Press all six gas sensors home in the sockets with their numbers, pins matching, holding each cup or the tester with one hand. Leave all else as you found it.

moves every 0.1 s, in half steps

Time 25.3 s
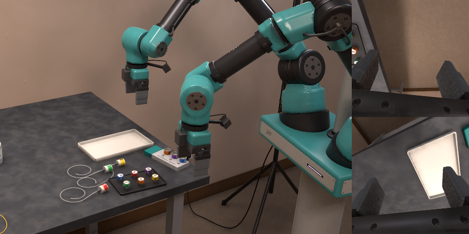C525 R478688691501600500538500408094 L522687576501600500538500407094

R500500500500500500472 L500500500500500500460
R503502494498506498500 L491504507500496500460
R508508487497514491500 L475510516500488498460
R514516476493526483500 L454520533500476498460
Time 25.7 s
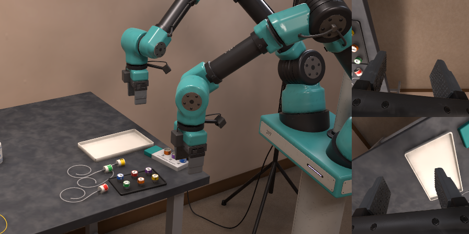C525 R479690689505600498531497405067 L518688579502600500544500410066

R520520465490538476500 L431528548500466498460
R524526455489550470500 L413536561498456498465
R529530448486556463500 L404540567498450498500
R531532444485558457500 L399542573500446500500
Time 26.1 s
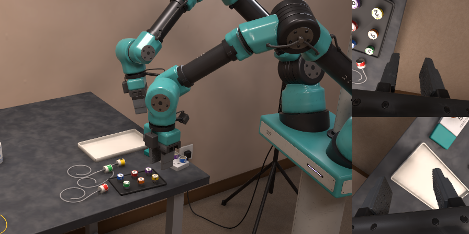C525 R485695679525595483491485402066 L499696592503600500571498430030

R531532444487556453500 L399542573500444502500
R529532444488554449500 L404540567499446504500
R529532446488554447500 L411536560499450504500
R528528450490548450500 L429528547499460504500
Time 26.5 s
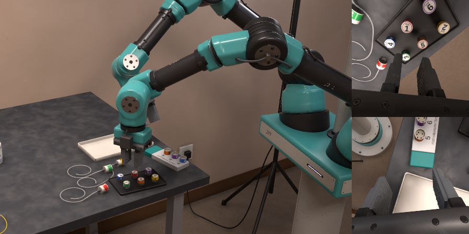C525 R492702667547579461448489415066 L479704606502600500593498462027

R524524455491540454500 L452520533499474504500
R518520466492530464500 L475508516499486504500
R512514478494522477500 L491504505
R508506489496512487500
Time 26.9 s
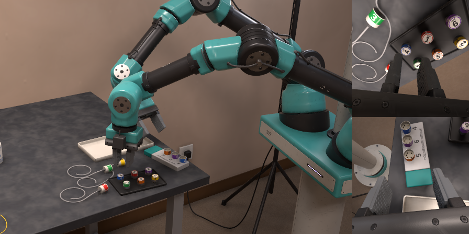C525 R495706660554566448432499427066 L475706610500600500596500471027

R503502496499504494500 L500500500500500500500
hold
hold
R498502500 L500504500
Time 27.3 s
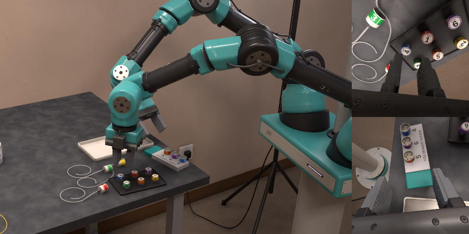C525 R495706660555564447430500428066 L475706610500600500596500471027

R495516495 L496520499
R494532489 L490536498
R494544485500498500500 L490544498
R498544486 L492540499
